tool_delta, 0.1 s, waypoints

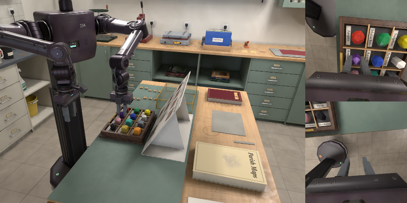R -351 513 857, 0 100 0, -23 0 -97, 36. L -151 610 1058, -1 100 0, 97 1 -25, 22. Base. Camera 673, 1 45 89, 100 -2 0

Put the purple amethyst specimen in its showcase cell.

R500500500500500500500 L500500500500500500478 B500500500
